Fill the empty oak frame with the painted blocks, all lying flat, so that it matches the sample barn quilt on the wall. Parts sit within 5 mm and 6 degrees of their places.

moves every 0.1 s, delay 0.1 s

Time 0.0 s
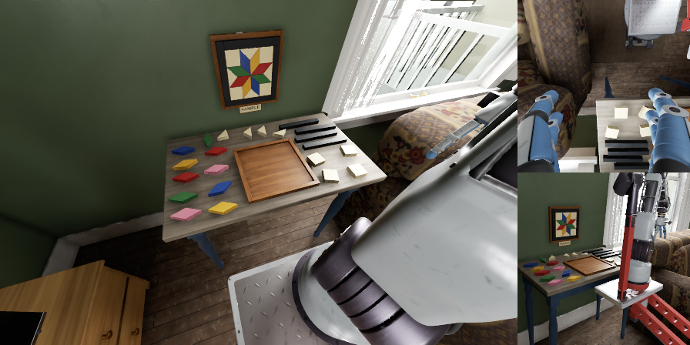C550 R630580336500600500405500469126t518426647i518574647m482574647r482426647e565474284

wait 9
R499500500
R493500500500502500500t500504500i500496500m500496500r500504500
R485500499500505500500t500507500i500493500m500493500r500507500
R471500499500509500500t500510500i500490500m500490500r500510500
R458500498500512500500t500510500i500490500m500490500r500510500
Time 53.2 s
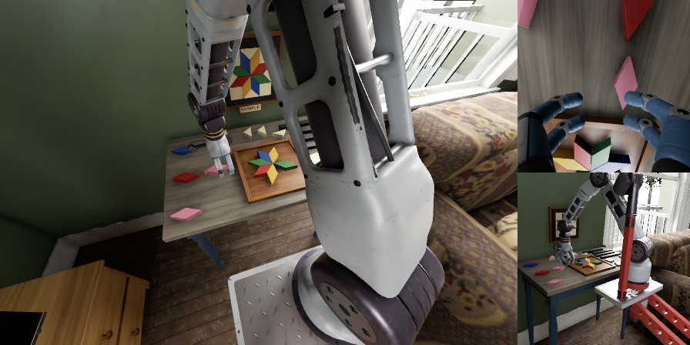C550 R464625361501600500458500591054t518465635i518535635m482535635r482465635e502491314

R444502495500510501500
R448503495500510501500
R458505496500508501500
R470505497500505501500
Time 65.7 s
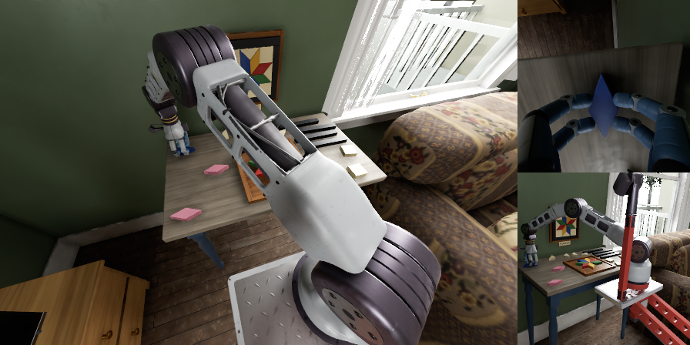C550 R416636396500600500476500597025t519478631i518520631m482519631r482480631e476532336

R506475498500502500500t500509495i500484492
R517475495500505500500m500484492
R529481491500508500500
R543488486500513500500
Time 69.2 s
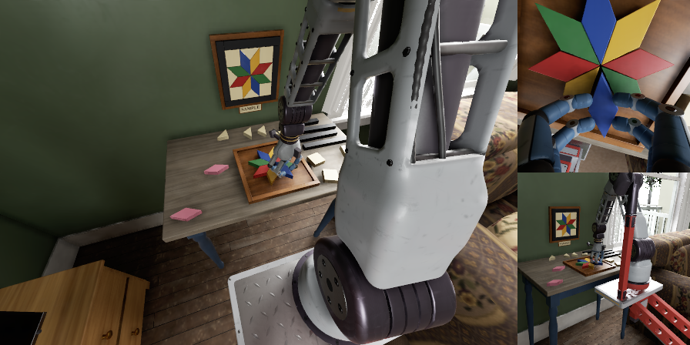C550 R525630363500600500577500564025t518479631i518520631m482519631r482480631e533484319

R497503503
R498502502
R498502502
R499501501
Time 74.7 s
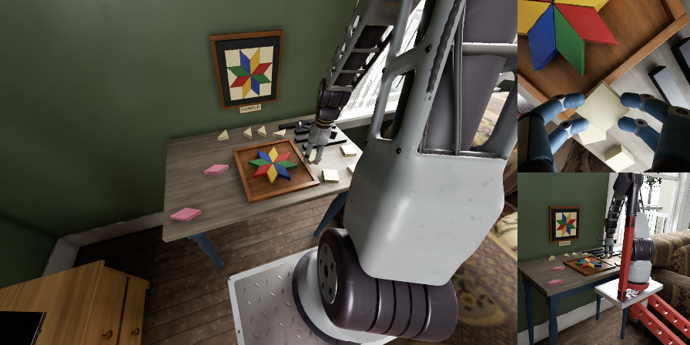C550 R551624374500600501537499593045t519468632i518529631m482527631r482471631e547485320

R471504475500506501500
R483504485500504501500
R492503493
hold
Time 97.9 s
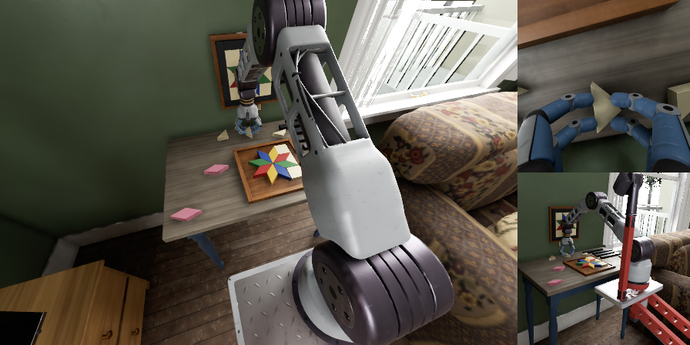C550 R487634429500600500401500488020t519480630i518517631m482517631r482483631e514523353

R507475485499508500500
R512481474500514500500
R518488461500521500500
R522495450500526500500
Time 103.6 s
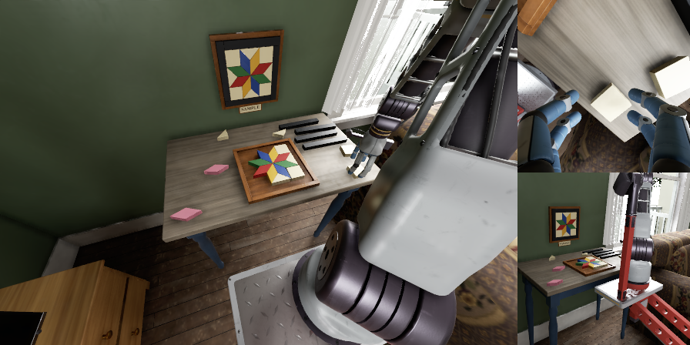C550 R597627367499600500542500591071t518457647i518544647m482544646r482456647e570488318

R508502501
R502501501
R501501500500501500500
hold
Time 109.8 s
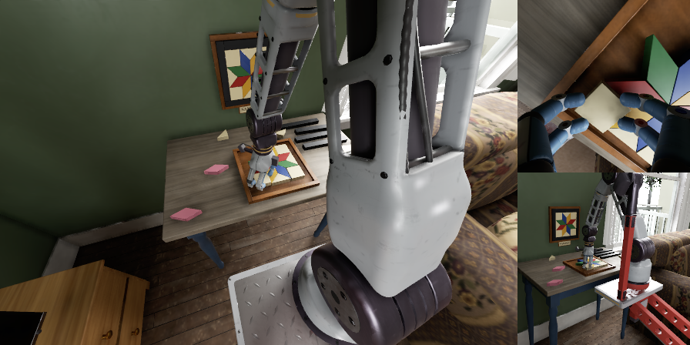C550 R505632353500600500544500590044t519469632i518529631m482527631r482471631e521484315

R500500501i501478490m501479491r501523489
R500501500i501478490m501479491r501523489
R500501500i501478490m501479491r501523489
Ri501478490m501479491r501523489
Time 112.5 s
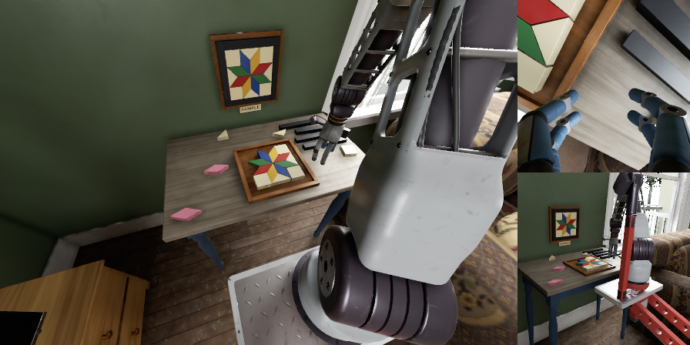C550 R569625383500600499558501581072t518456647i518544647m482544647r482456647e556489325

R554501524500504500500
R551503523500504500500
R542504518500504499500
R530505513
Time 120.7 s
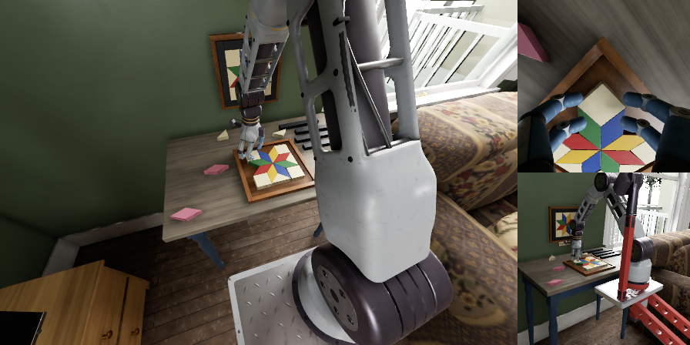C550 R492628387500600500537500593053t519464637i518534633m482531632r482466634e517495330

R465494538501456500500
R460499543501450500500m500501500
R459500545502447500500
R460502545502448500500
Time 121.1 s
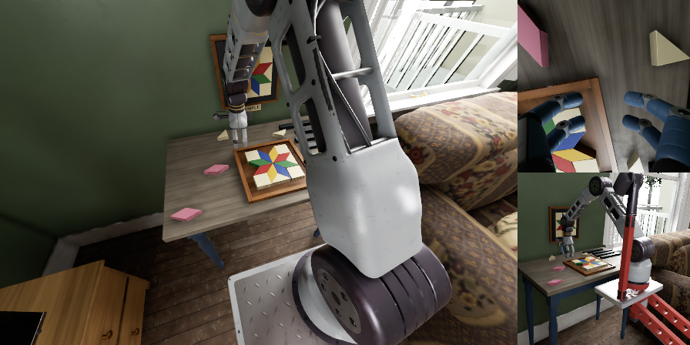C550 R478625403500600501475499597053t519465634i518535634m482534635r482465635e510503336

R462502542502451499500t500500501
R469505534502460499500
R477506524502471500500
R488505514501483500500
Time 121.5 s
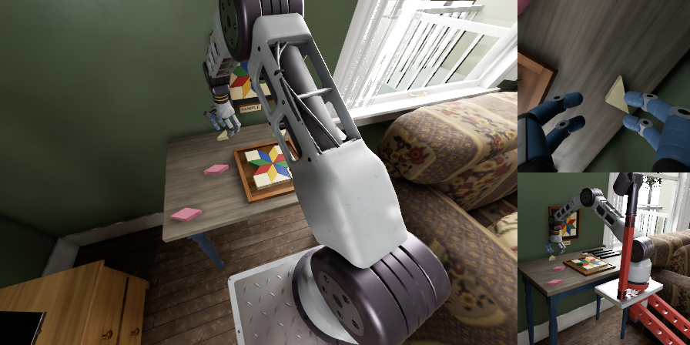C550 R461626420500600502417498556053t519465635i518535634m482535634r482465635e501519345

R495503506501492500500
R498501502
hold
R500500500
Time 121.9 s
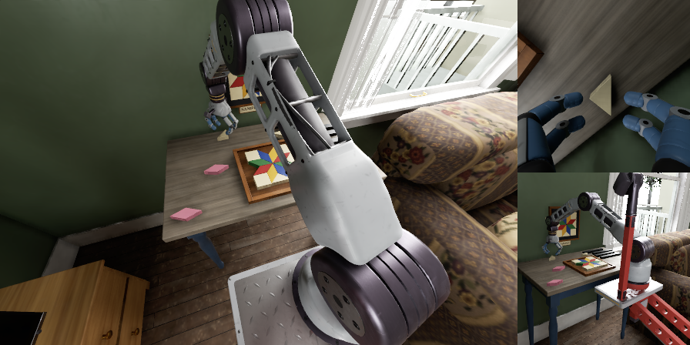C550 R458628424499600503409498542053t519465635i518535634m482535634r482465635e499524347

hold
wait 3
R500502500t500503496i500496496m500496496r500503496
R500505500t500505496i500495496m500495496r500505496
R500510500i500495497m500495497
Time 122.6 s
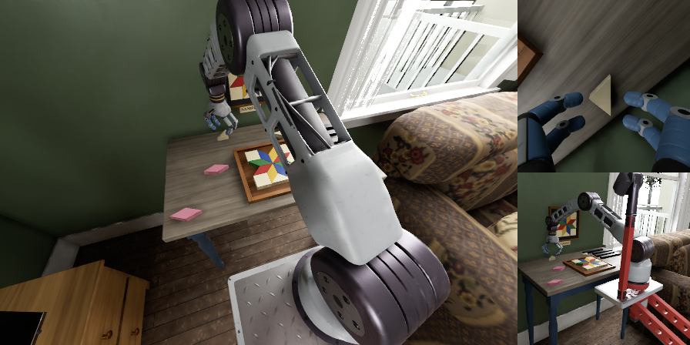C550 R458628424499600504409498542052t519466634i518534634m482534634r482466634e499524347

R500514500i500496499m500496499r500504499
R500516500i500495500m500495500r500504500
R500515500i500495500m500495500r500505500
R500511500t499502500i500495500m500495500r500505500
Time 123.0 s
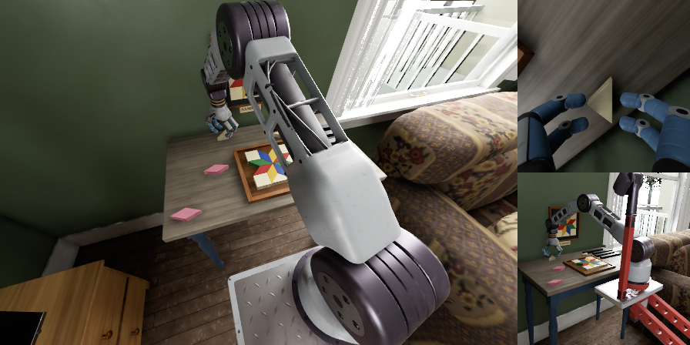C550 R458634424499600504409498542042t519470631i518528631m482528631r482471631e498527349

R500506500t499505500i500495500m500495500r500505500
Rt500506500i500495500m500495500r500505500
R500501500i500495500m500495500r500505500
Rt500504500i500495500m500495500r500505500
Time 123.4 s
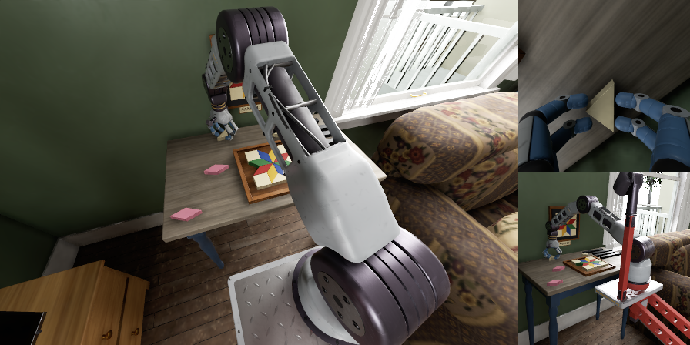C550 R458637424499600504409498542032t518474631i518522631m482522631r482477631e498528349

Rt500503500i500495500m500495500r500505500
Rt500504500i500495500m500495500r500505500
Rt500504500i500495500m500495500r500505500
Rt500500499i500499499m500499499r500501499
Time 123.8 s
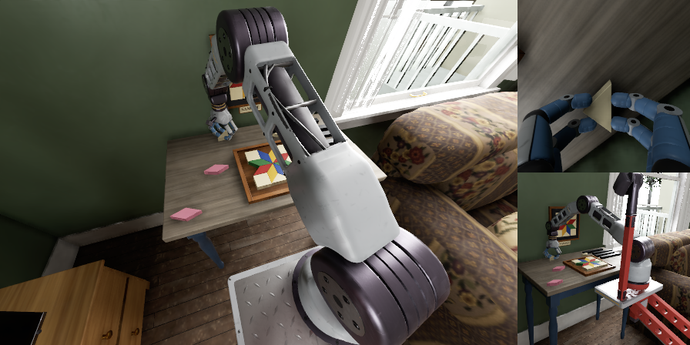C550 R458637424499600504409498542023t519478631i518517631m482517631r482482631e498528350

Rt500505496i500492495m500492495r500508495
R500500500t500510493i500484490m500484490r500516490
R500495500t500512493i500483490m500483489r500518489
R500490500t500509495i500487494m500487493r500515492
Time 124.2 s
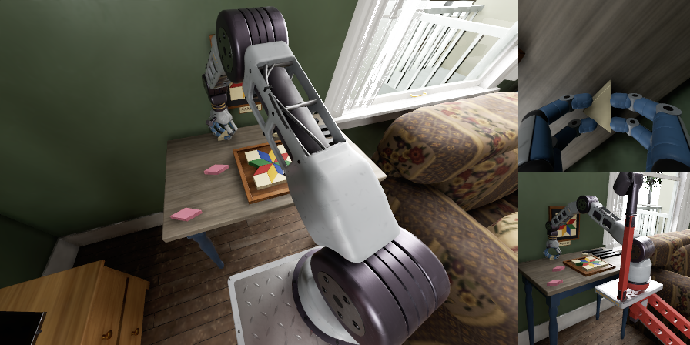C550 R458637424499600504409498542021t519479631i518515629m482516629r482483631e498528349

R502481499499501500500m500487494
R505475497499503500500
R516476491500507500500
R528481484500512500500
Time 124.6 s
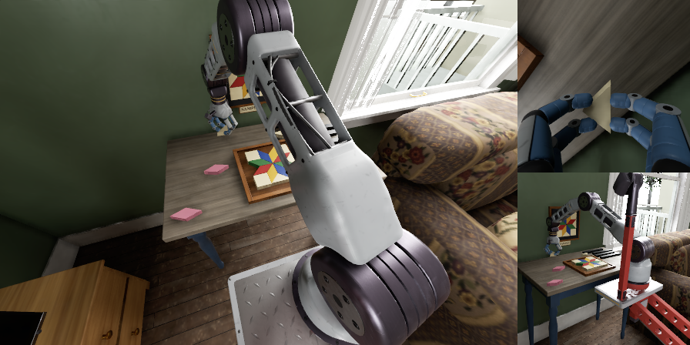C550 R460628423499600503411498545020t519479631i518515629m482515629r482483631e499524348

R541489476499519500500
R549496470499523500500
R554499468499525500500
R555499467498526500500t499511494i500486493m500486493r500518490
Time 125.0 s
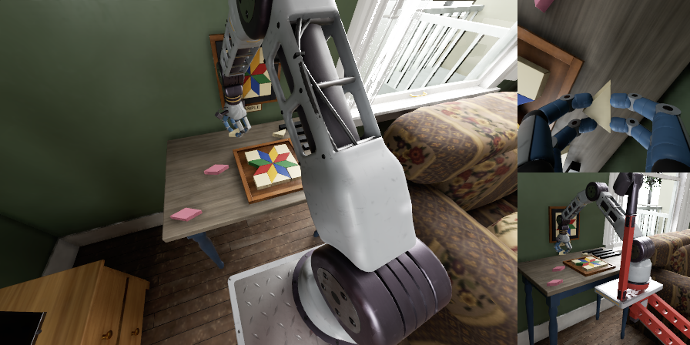C550 R479624412500600503428498569020t519479631i518515629m482515630r482483631e509509341

R555501467498526500500t499512493i500484492m500484492r500519488
R552501469499524500500i500485493m500485493r500518489
R543503474499520499500t500510494i500487494m500486493r500516490
R532504481499515499500t501511494i500486493m500485492r500517490
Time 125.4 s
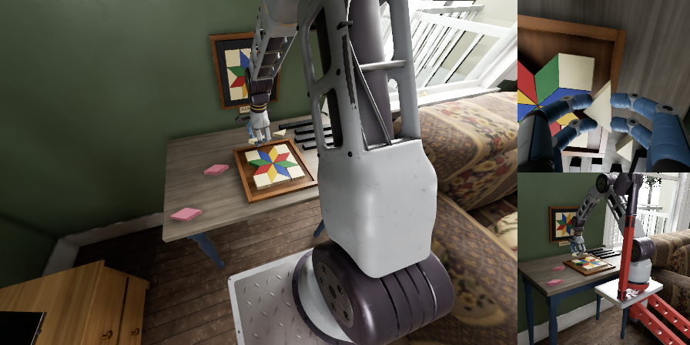C550 R502625398500600502458498591021t518478631i518516630m482516630r482483631e521497334

R518504489499509499500t500513493i500484492m500483491r500519488
R508502495t500511494i500486493m500485493r500517490
R502501499500501500500t500509495i500488494m500487494r500516491
hold
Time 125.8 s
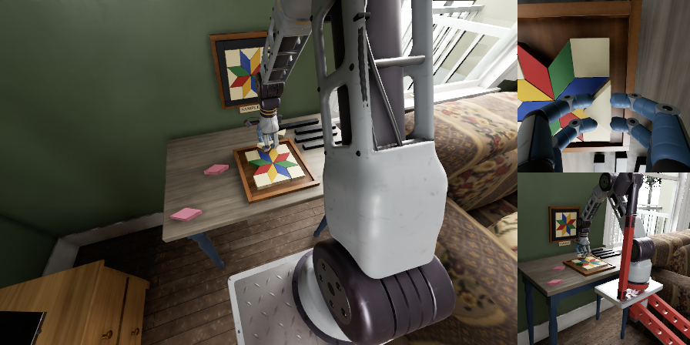C550 R509626394501600501469500595020t519479631i518516630m482516630r482483631e526494332

R500500500r500516490
hold
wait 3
R499502501
R498504502500499500500
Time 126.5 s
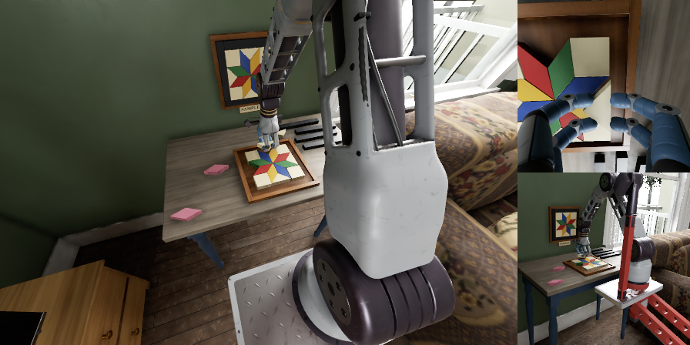C550 R509626394500600501469499595020t519480631i518515630m482516630r482483631e526494332

R498507503
R498510503499499500500
R499511501
R500509500
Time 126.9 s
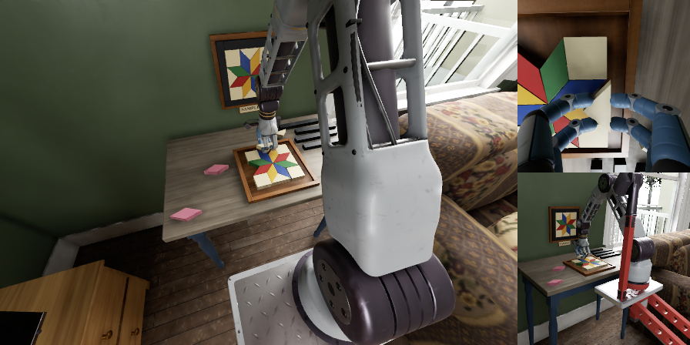C550 R508630395500600500468500595020t519480631i518516630m482516630r482483631e525497334

R501506499
R501504498
R500502498
R500502499
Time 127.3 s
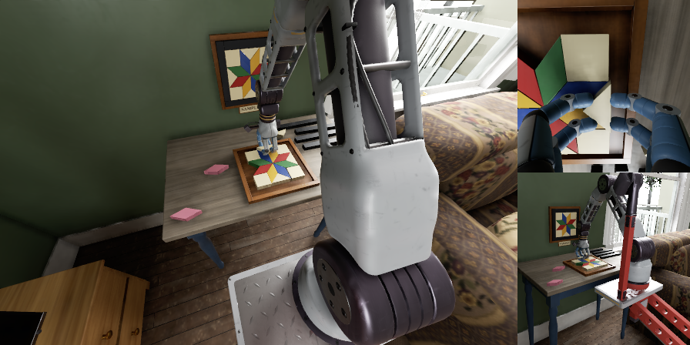C550 R509632395500600500468500595020t519480631i518516630m482516630r482483631e524498335

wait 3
Rt500505497i500494497m500493497r500509495
Rt500501500i500499500m500499500r500501500
R500499500t500499500i500501500m500501500r500499500
R500498500
R501496500t500498500i500501500m500501500r500499500
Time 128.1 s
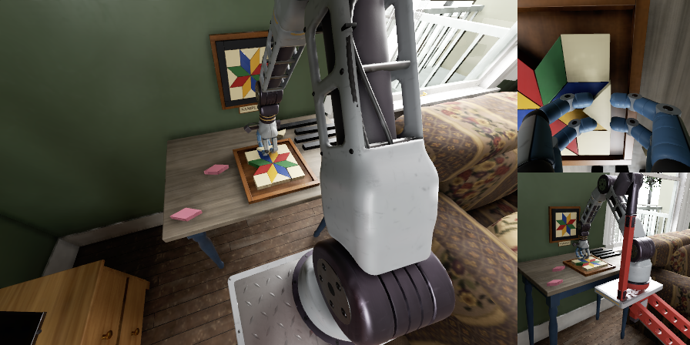C550 R509632395500600500468500595021t519479631i518516630m482516630r482482632e524498336

R502493502t500498500i500504500m500504500r500496500
R507488510t499495500i500508500m500508500r500493499
R512485519m500508500
R520488530t499498500
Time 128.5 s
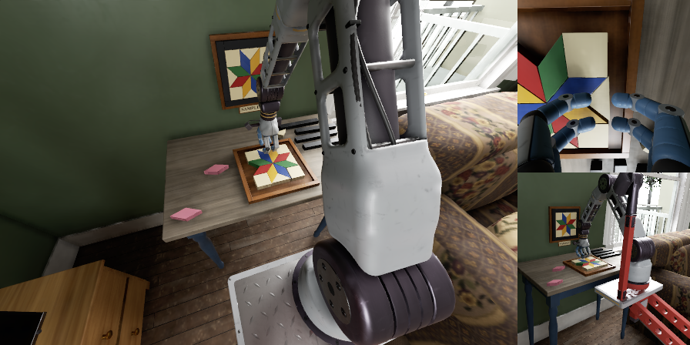C550 R510629396500600500468500595027t519477631i518519630m482519630r482479631e526497335

R526493539r500498500
R530498545t500501500
R532499547
R533500549
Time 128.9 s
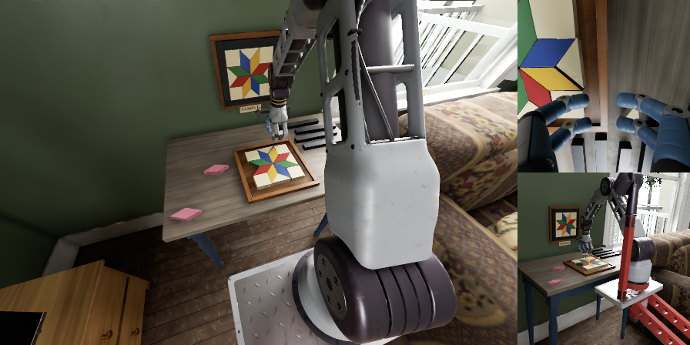C550 R520625413500600500468500595034t518475631i518524630m482525630r482475631e531502341

R533501548
R532503546500501500500
R529503543
R523504534
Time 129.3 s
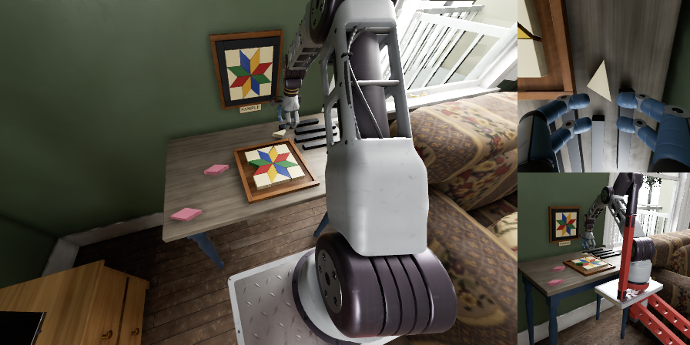C550 R534626434500600499469501595033t518475631i518524630m482525630r482475631e539515353

R517505524
R509504514
R504503506
hold
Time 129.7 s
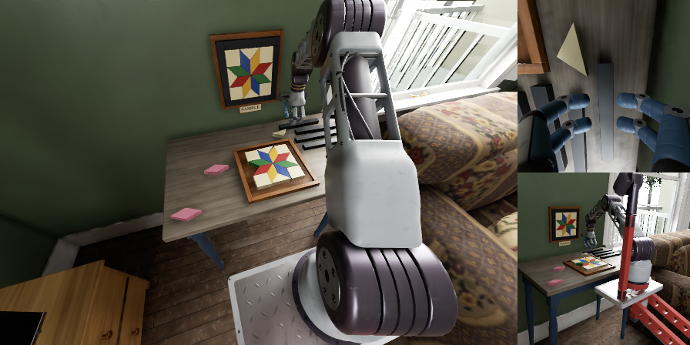C550 R542627445500600499469501595033t518475631i518524630m482525630r482475631e543526360

hold
hold
hold
hold
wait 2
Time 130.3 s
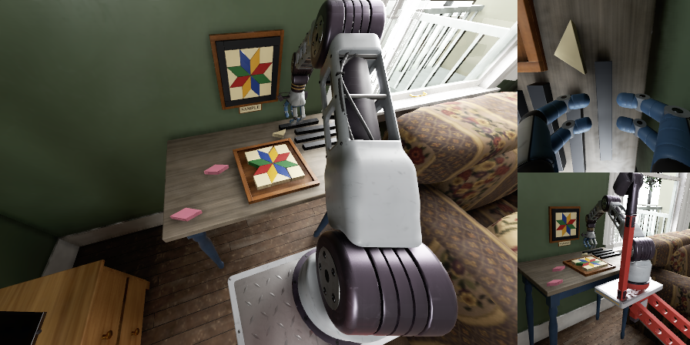C550 R542628446500600500469500595033t518475631i518524630m482525630r482475631e543526360

R502501501
R505501502
R511500504
R515500505
R518502506
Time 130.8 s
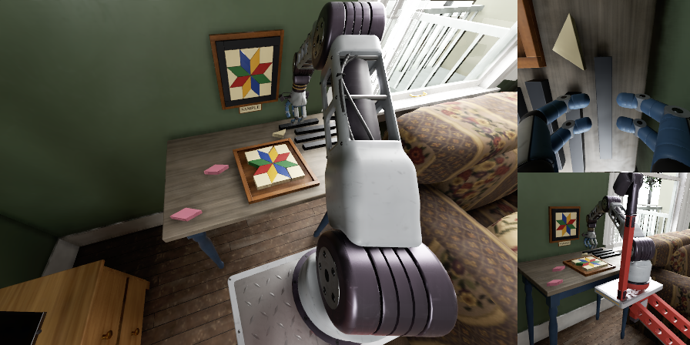C550 R544628447500600499469501595033t518475631i518524630m482525630r482475631e544528360

R518505506501499500500
R514509505
R509513503500500500500
R505515502
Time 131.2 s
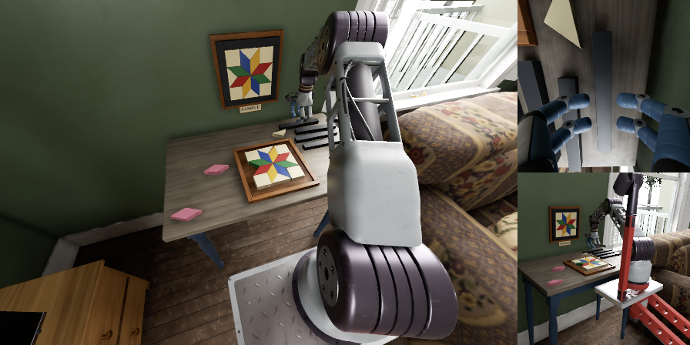C550 R551630449500600500468500595033t518475631i518524630m482525630r482475631e548531362

R502515501
R500511500
R500507500
hold
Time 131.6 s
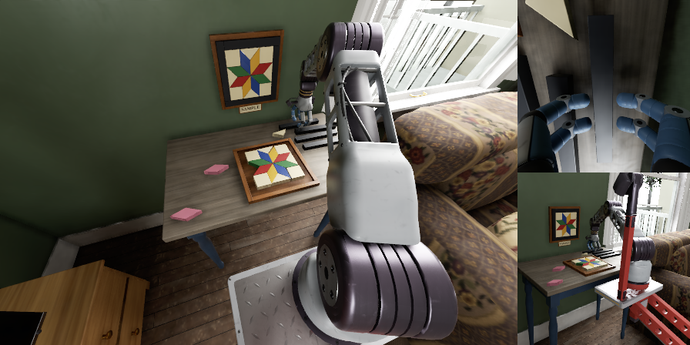C550 R553636450500600500468500595033t518475631i518524630m482525630r482475631e549535364

hold
hold
Rt500504500i500497500m500497500r500503500
R500502500t500506500i500496500m500495500r500505500
Rt500505500i500496500
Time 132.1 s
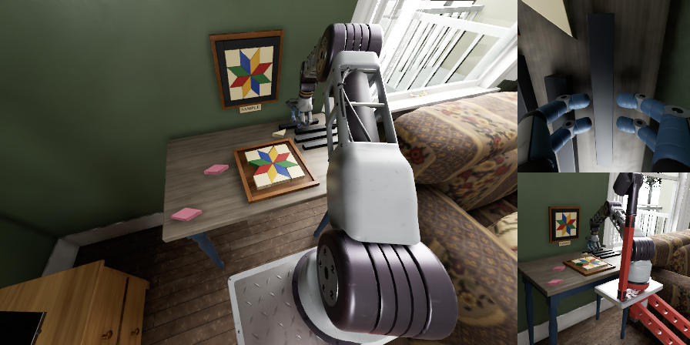C550 R553637450500600500468500595033t518475631i518524630m482525630r482475631e549535364

Rt500503500i500496500m500495500r500505500
Rt500502500i500496500m500495500r500505500
Rt500502500i500496500m500495500r500505500
Rt500500499i500497499m500496498r500504498
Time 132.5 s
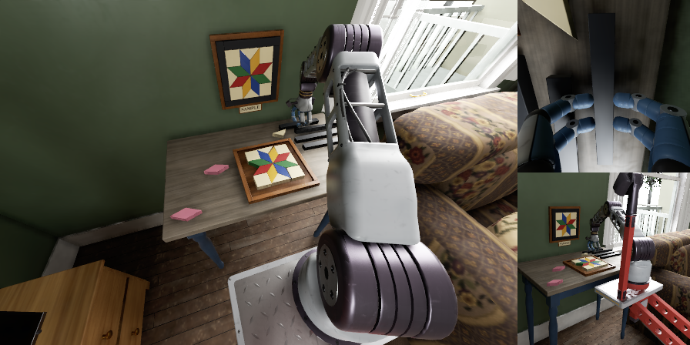C550 R553637450500600500468500595023t518480630i518520630m482520631r482480631e549536364

Rt500501499i500495498m500495498r500505497
hold
Ri500496498m500496498
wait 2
R500498500
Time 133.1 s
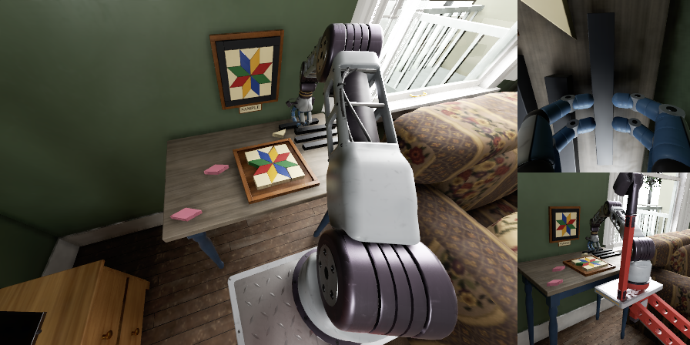C550 R553637450500600500468500595022t518480630i518519630m482519630r482481630e549535364

R500492499
R500483499
R499475497t500502499i500496499m500495498r500506498
R496475487i500495498r500507497
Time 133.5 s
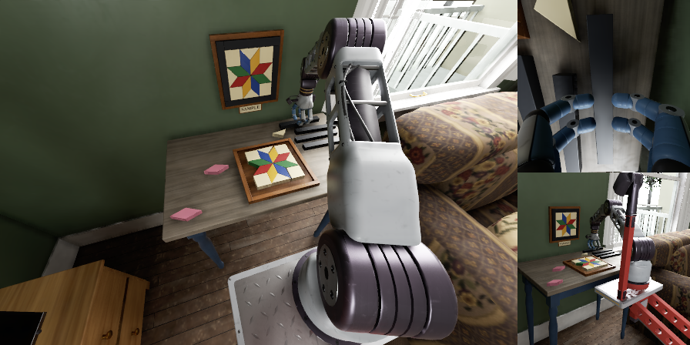C550 R553632449500600500468500595022t518480630i518518630m482518630r482481630e549533363

R492479476t500503498m500494497
R487487462i500494497m500493497r500508496
R484494451t500504498i500493497m500492496r500509496
R482498444i500492497m500491496r500510496
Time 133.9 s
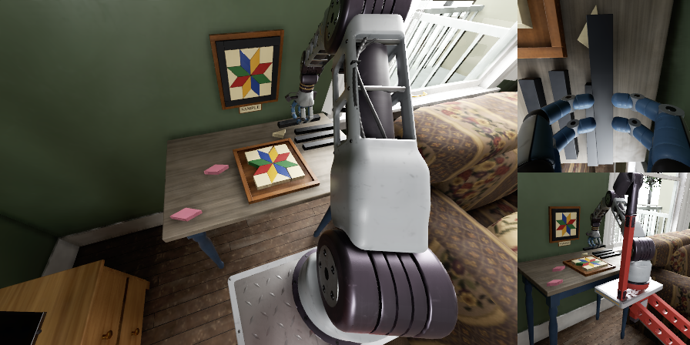C550 R549624436500600500468500595021t518481630i518518630m482518630r482481630e547519355

R481499441t500505497i500491496m500490495r500511495
R481499440i500490495r500512494
R481499441t500506497m500489495r500513494
R481500441t500507496i500489494m500488493r500513493
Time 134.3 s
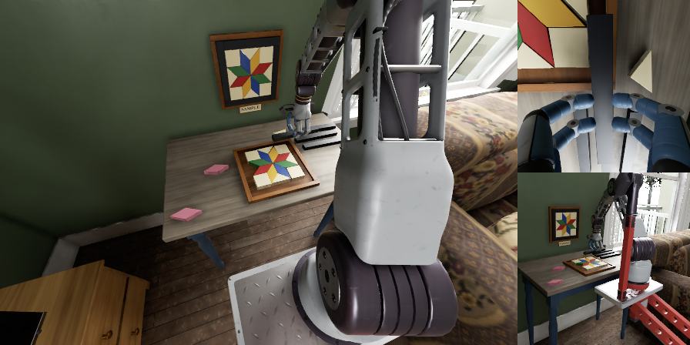C550 R541624410500600501468499595021t518481630i518518630m482518630r482481630e543501341

R481500440499501500500i500488494m500487493r500514493
R480500440t500508496i500487493m500486493r500515492
R481499441i500486493r500516492
R481499441t500509495i500486492m500485492r500517491
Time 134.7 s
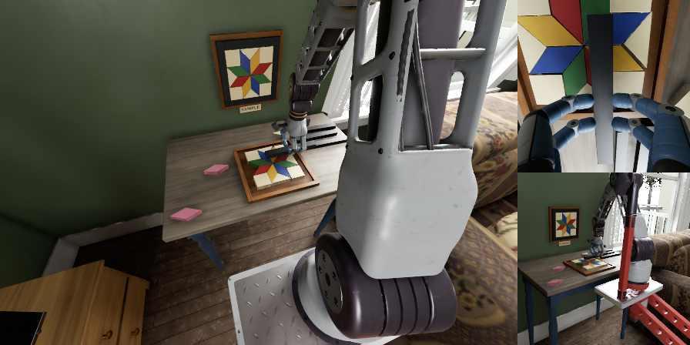C550 R533624384500600501469499595021t518481630i518518630m482518630r482481630e538489327

R481500441i500485492m500484491
R481501443t500510494i500484491m500483490r500518490
R483501446
R486503456t500511494i500482490m500482490r500520489
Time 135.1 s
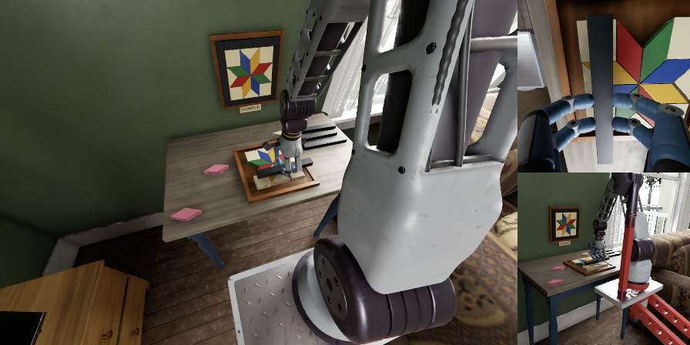C550 R525624358500600501469499595021t518481630i518518630m482518630r482481630e534481313

R490504468
R494504482
R497502492
hold
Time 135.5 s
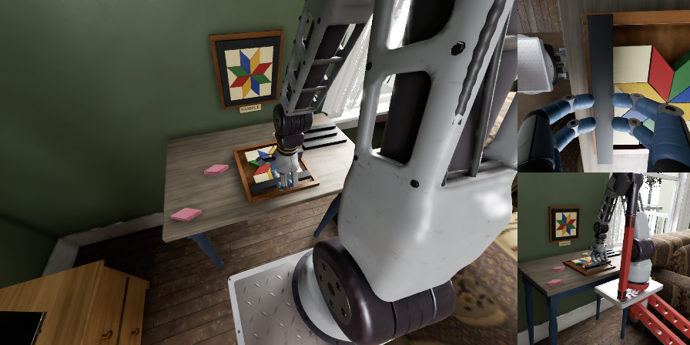C550 R521626346500600500469500595021t518481630i518518630m482518630r482481630e532478306

hold
hold
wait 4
R501501500
R501504499
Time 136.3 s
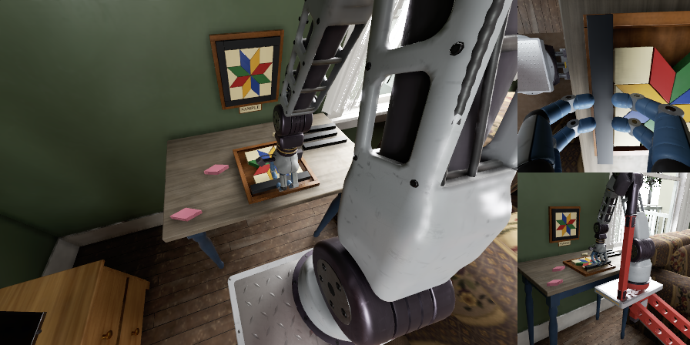C550 R521626346500600500469500595021t518481630i518518630m482518630r482481630e532478306

R501507499
R501508500
R501508500
R500506500
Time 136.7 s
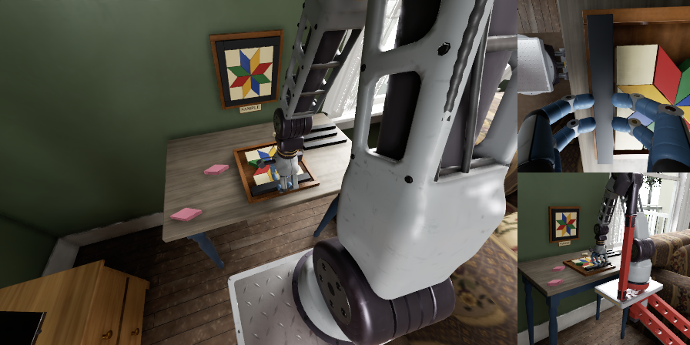C550 R522629346500600500469500595021t518481630i518518630m482518630r482481630e532480309

R500503502
R499501504
R499500504
R499500504
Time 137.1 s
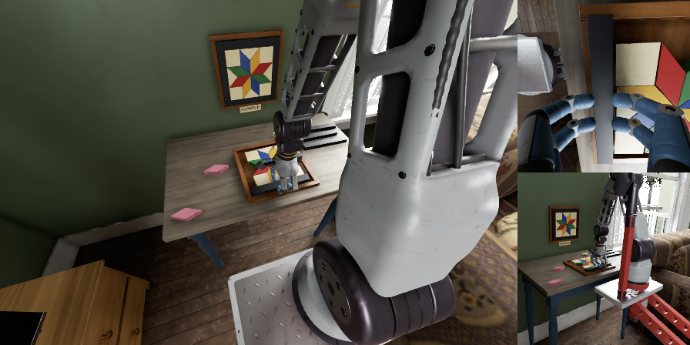C550 R522630346500600500469500595021t518481630i518518630m482518630r482481630e531481311

hold
R499501501
R499503500
R500505500
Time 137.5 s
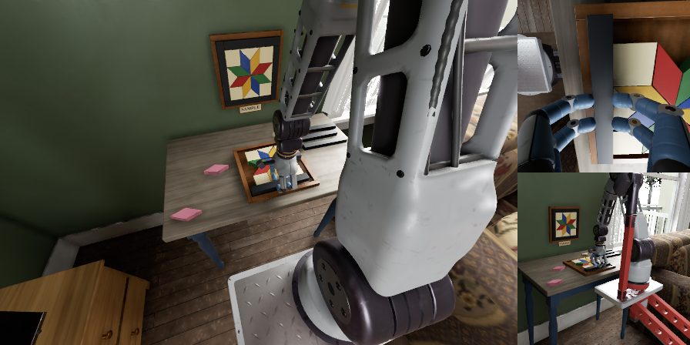C550 R521631347500600500469500595021t518481630i518518630m482518630r482481630e531481312

R500505500
R500504500
hold
hold
